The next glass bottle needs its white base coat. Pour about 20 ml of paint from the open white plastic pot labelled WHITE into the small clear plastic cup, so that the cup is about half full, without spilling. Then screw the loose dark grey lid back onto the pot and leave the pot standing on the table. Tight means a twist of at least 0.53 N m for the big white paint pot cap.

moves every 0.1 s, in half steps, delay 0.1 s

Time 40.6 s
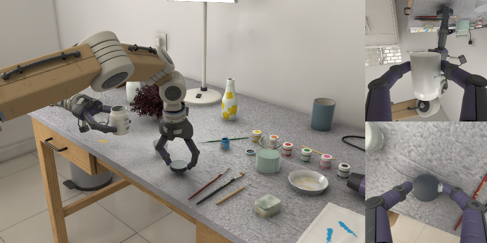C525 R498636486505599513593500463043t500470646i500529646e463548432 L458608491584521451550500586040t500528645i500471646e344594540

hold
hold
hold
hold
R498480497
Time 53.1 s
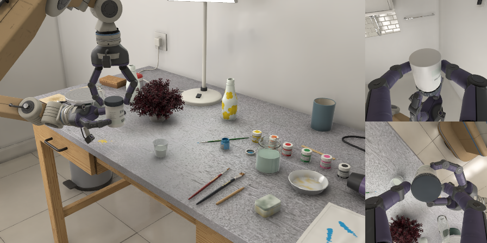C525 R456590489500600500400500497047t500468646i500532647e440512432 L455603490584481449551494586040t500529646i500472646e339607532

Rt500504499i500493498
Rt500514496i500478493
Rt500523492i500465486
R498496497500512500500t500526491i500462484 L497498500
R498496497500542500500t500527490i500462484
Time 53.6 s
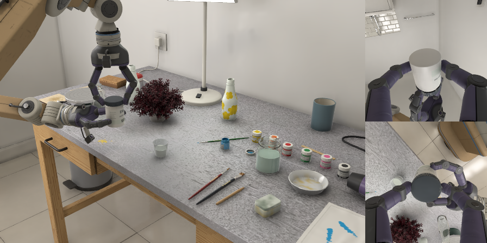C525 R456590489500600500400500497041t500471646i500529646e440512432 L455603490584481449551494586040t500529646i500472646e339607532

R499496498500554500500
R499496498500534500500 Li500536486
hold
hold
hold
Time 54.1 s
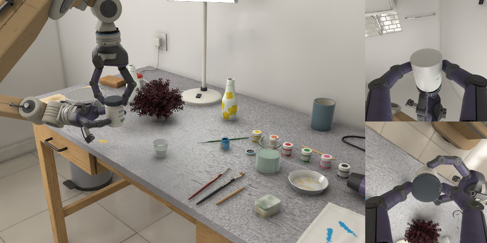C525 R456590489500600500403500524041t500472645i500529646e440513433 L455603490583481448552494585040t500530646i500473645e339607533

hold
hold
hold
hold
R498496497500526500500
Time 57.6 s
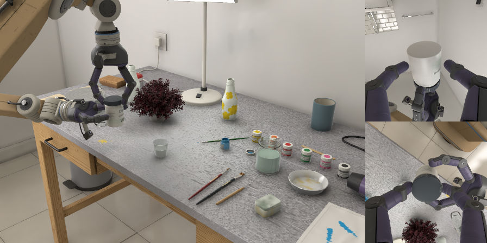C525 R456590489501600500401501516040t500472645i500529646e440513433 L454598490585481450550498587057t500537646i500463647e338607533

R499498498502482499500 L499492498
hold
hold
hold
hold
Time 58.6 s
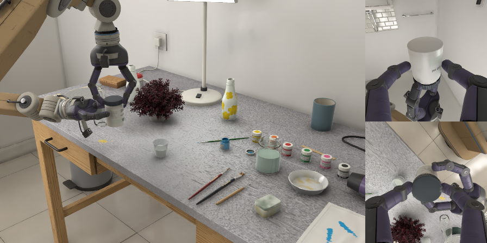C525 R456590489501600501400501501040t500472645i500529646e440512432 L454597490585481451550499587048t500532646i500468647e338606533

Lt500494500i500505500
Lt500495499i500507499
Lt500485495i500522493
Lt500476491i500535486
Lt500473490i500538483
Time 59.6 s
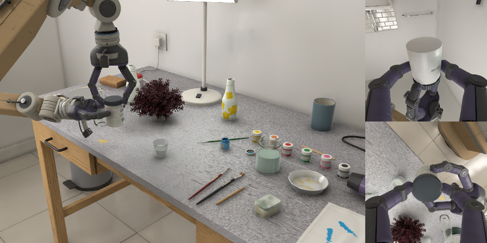C525 R456590489501600501400501501040t500472645i500529646e440512432 L455597490585481451550499587040t500528646i500472646e338606533

R498496497500530503500
R499496498500536503500 L499498498
R500496497500536500500
R498496497500524500500 Lt500472489i500536485
R498496497
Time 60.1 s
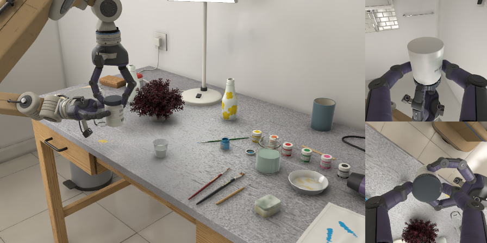C525 R456589489500600500403500524041t500472645i500529646e441514433 L455597490584481450551499586040t500529646i500473645e338606533

hold
hold
R498498497500514500500
R498496497500524500500
R498496497500520500500 Li500535487
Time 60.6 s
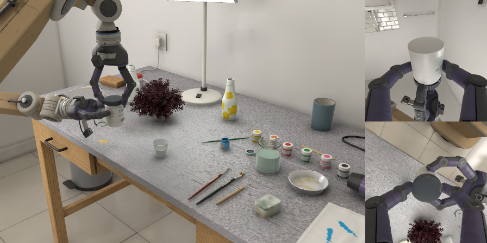C525 R456590489500600500404500530041t500472645i500529646e441514434 L455597490584481450551499586040t500530646i500473645e338606533

hold
hold
R498496497500512500500
R498496497500520500500
hold
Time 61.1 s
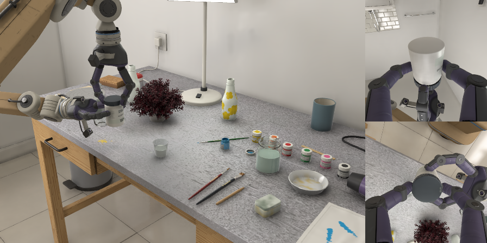C525 R456589489499600500408500538041t500472645i500529646e441515434 L454597490584481449552499586040t500530646i500473645e339606534

hold
hold
Rt500513496i500479494
Rt500499500i500499500
Rt500498500i500502500
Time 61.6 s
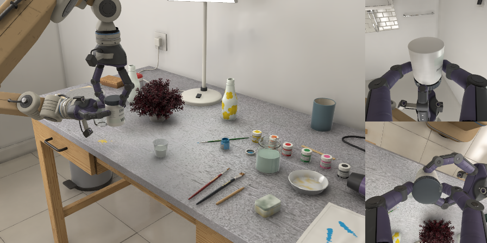C525 R456589489499600500410500543040t500473645i500529646e441515434 L455597490585481450551499586040t500530646i500473645e338606533

Rt500496500i500504500 L498496497500498500500
Rt500494500i500505500 L498496497
Rt500493500i500505499
Rt500496501i500503500 Li500538484
Ri500501500
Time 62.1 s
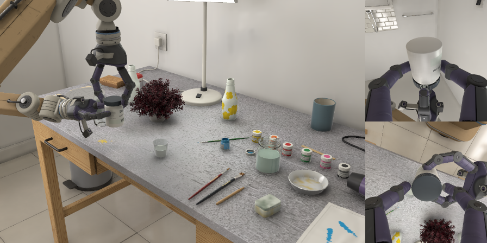C525 R456589489499600500410500544053t500466645i500535647e441515434 L455597490585481451550500587040t500528645i500471646e338606533

hold
Ri500499500
R499498498500494500500
R499498498500484500500
R497498500500472500500
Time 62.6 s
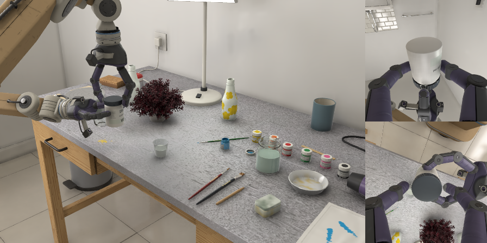C525 R456589489499600500410500543055t500464646i500536647e441515434 L455597490585481451550499587040t500528645i500471646e338606533

R497498500500460500500
R497498500502460499500
R497498500502466499500
R499498498500476500500
hold
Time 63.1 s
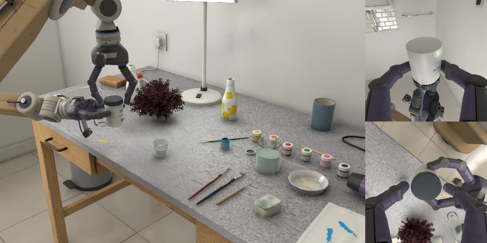C525 R456589490500600500401500513055t500464646i500536647e440514434 L455597490585481451550499587040t500528645i500471646e338606533

hold
hold
hold
hold
hold
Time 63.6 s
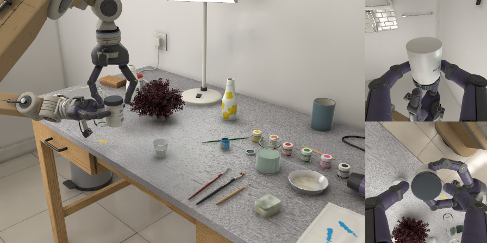C525 R456589490500600500400500508055t500464646i500536647e440513434 L455597490585481451550499587040t500528645i500471646e338606533

R498500497
hold
hold
hold
R497496495t500505500i500495500
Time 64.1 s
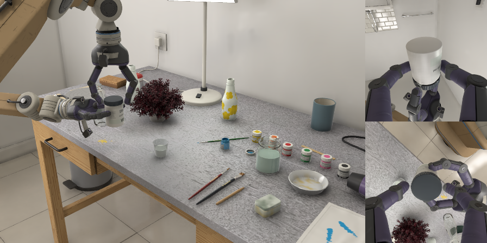C525 R456590490500600500400500508055t500464646i500536647e440514434 L455597490585481451550499587040t500528645i500471646e338606533

R495496493
Rt500506500i500495500
Rt500506500i500495500
Rt500501500i500495500
Rt500505499i500494499
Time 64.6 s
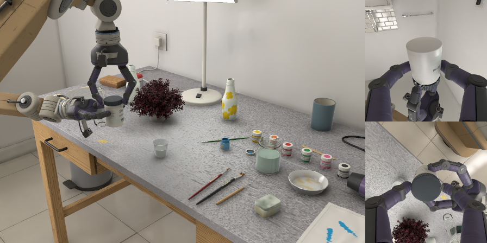C525 R455589489500600500400500508045t500470647i500531647e440513433 L455597490585481451550499587040t500528645i500471646e338606533

Rt500515495i500479494
Rt500525491i500467487
R498496497500502500500t500528489i500462484
R498496497500514500500i500462484e495500503
R499498498500526500500
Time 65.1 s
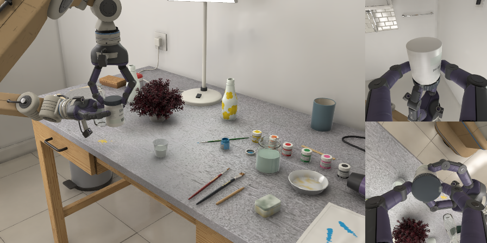C525 R455589489500600500400500509041t500472646i500529646e440513434 L455597490585481451550499587040t500527645i500471646e338606533

R500498497500532500500
R500496497500532500500 L499498498
R499496496500520500500
hold
Li500536486
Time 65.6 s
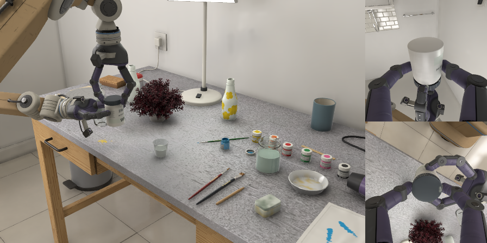C525 R456589489499600500405499530041t500472645i500529646e440514434 L455597490584481450551499586040t500529646i500473645e338606533

hold
R499498498500506500500
R499498498500510500500
R500496497499514498500
R500496497
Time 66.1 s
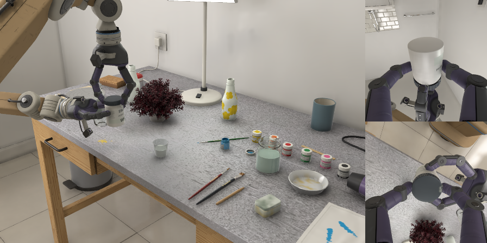C525 R456589489499600500405499532041t500472645i500529646e440514434 L455597490584481450551499586040t500529646i500473645e338606534

R499496498502508499500
hold
hold
R499498498500510500500 Li500534487
R499498498500514500500
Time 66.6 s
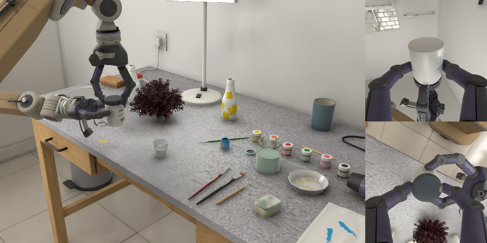C525 R456589489500600500406500535041t500472645i500529646e440514434 L455597490584481449551499586040t500530646i500473645e339606534

R499496498500512500500
hold
hold
hold
hold
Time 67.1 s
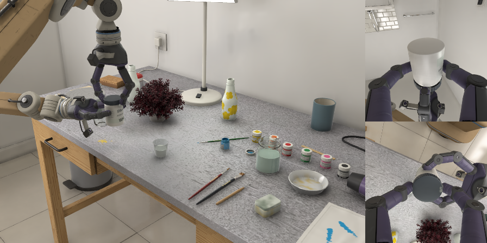C525 R456589490499600500408499540040t500473645i500530646e440514434 L455597490584481450551499586039t500529646i500474645e339606533

hold
hold
hold
hold
Lt500483495i500519495
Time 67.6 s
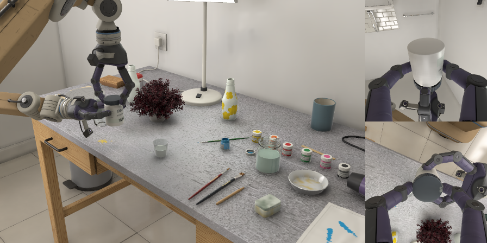C525 R456589490499600500409499540041t500473645i500530646e440514434 L455597490585481450551499586039t500529646i500474645e339606533

Lt500498500i500502500
Lt500502500i500498500
Lt500504500i500496500
Lt500506499i500493500
Rt500525491i500461483 Lt500506499i500492501
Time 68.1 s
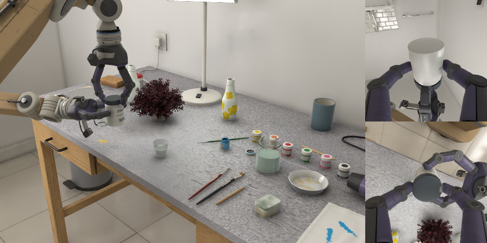C525 R456589490499600500409499541040t500473645i500530646e440514434 L455597490585481451550499586045t500533647i500471645e338606533

Lt500504499i500494501
Lt500501500
Lt500499500
hold
R498498497500492500500 L497496500
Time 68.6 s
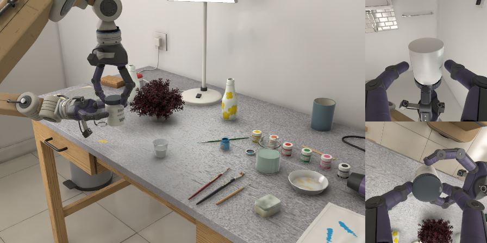C525 R456589490500600500409500541040t500473645i500530646e440514434 L455597490585481451550499587057t500538646i500464646e338606533

R498498497499474498500 L492496503
R498498497500460497500 L490498507
R498498497502456499500
R499498498502464499500
R499496498
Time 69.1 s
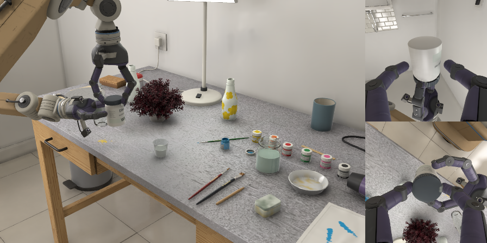C525 R456589490501600500402501517040t500473645i500530646e440513434 L453597491585481451550499587057t500537646i500464646e337606534

R498496497500496500500
hold
hold
R500498497501500504500 L500496497t500498500i500503500
R500498497500500507500 L502496496t500493499i500510499
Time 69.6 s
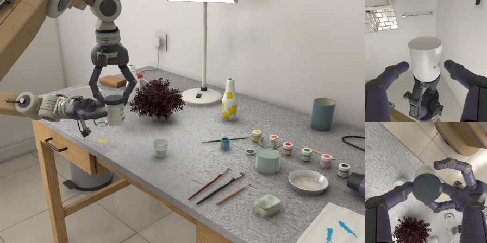C525 R456589490501600500400501509040t500473645i500530646e439513433 L453597491585481451550499587057t500537646i500464646e337606534

R500498497499500506500 L502496496t500497500i500504500
Lt500492499i500512498
Lt500502501i500497501
Li500496501
Lt500497500i500505500
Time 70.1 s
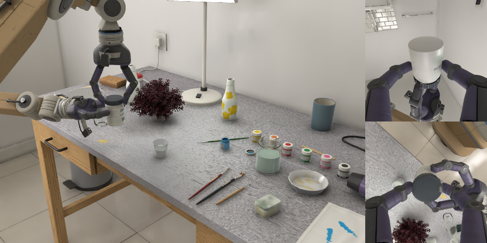C525 R456589490497600500400497509040t500473645i500530646e440514434 L454597491585481451550499587044t500532646i500471646e338606534

Lt500485496i500522494
Lt500475492i500536486
Lt500474491i500537484
Lt500473491i500537484
hold
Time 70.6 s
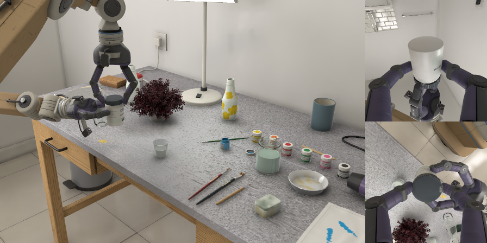C525 R456589490497600500400497509040t500473645i500530646e440514434 L454597491585481451550499587040t500529645i500473646e338606534

Lt500474491
hold
hold
Rt500513497i500478494
Rt500499500i500499500
